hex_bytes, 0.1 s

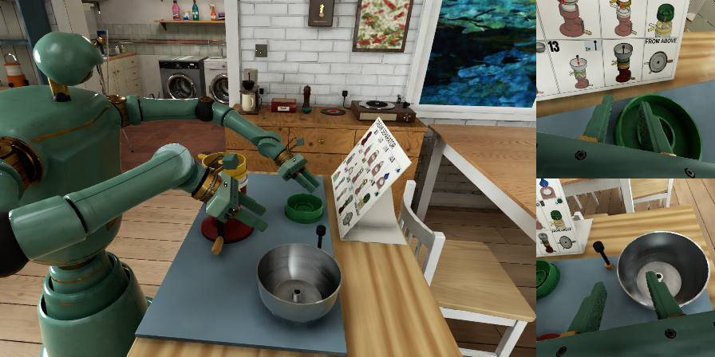R -14 389 577, 79 60 7, 8 1 -100, 50. L 157 506 938, 71 54 -45, -53 0 -85, 32. Base. Camera 593, 0 45 89, 100 -1 0

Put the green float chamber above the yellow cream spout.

8008008008008008008B07BA80482D800800800B4B800800800
